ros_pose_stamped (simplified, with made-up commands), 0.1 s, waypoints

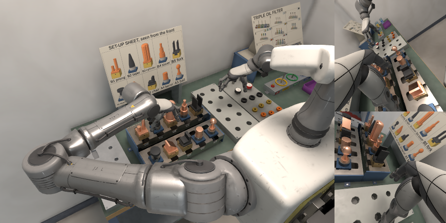R 562 -344 177, 0 1 -100, 65 76 1, 104, tips 9 -10 133, 25 112 135, 7 113 136, -11 43 71. L 501 86 222, 1 -2 -100, -8 100 -2, 104, tips 9 10 133, 25 -109 136, 7 -112 136, -11 -43 72. Base. Camera -81 415 975, 61 -35 -71, -50 -86 0
right_pose: {position: {x: 0.5619, y: -0.3439, z: 0.1766}, orientation: {x: 0.344, y: 0.939, z: 0.005, w: 0.000}}
right_gripper: {position: 0.1037}
right_thumb: {thumb_x: 0.0087, thumb_y: -0.0103, thumb_z: 0.1329}
right_index: {index_x: 0.0253, index_y: 0.1123, index_z: 0.1349}
right_middle: {middle_x: 0.0069, middle_y: 0.1130, middle_z: 0.1357}
right_ring: {ring_x: -0.0107, ring_y: 0.0433, ring_z: 0.0711}
left_pose: {position: {x: 0.5010, y: 0.0859, z: 0.2219}, orientation: {x: -0.041, y: 0.999, z: -0.009, w: 0.005}}
left_gripper: {position: 0.1037}
left_thumb: {thumb_x: 0.0087, thumb_y: 0.0101, thumb_z: 0.1330}
left_index: {index_x: 0.0255, index_y: -0.1087, index_z: 0.1360}
left_middle: {middle_x: 0.0068, middle_y: -0.1124, middle_z: 0.1356}
left_ring: {ring_x: -0.0108, ring_y: -0.0430, ring_z: 0.0715}
base: {forward: 0.0000, left: 0.0000, turn_left: 0.000}

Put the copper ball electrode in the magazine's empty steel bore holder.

right_pose: {position: {x: 0.5613, y: -0.3448, z: 0.1766}, orientation: {x: 0.343, y: 0.939, z: 0.005, w: 0.000}}
right_thumb: {thumb_x: 0.0092, thumb_y: -0.0105, thumb_z: 0.1332}
right_index: {index_x: 0.0254, index_y: 0.1126, index_z: 0.1347}
right_middle: {middle_x: 0.0068, middle_y: 0.1132, middle_z: 0.1357}
right_ring: {ring_x: -0.0107, ring_y: 0.0435, ring_z: 0.0708}
left_pose: {position: {x: 0.5064, y: 0.1160, z: 0.2290}, orientation: {x: -0.081, y: 0.997, z: -0.005, w: 0.003}}
left_thumb: {thumb_x: 0.0087, thumb_y: 0.0104, thumb_z: 0.1333}
left_index: {index_x: 0.0258, index_y: -0.1125, index_z: 0.1345}
left_middle: {middle_x: 0.0067, middle_y: -0.1126, middle_z: 0.1356}
left_ring: {ring_x: -0.0108, ring_y: -0.0439, ring_z: 0.0707}
base: {forward: -0.0002, left: -0.0007, turn_left: -0.001}
